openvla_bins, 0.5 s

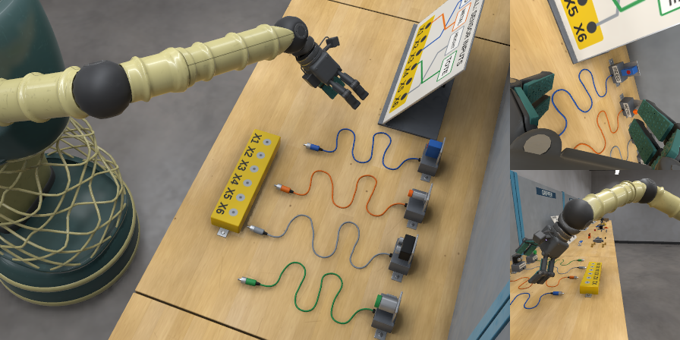R 238 -184 1648, 68 58 46, 34 30 -89, 112. Camera 1373, 0 -58 -81

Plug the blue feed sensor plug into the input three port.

106 181 137 187 138 233 255
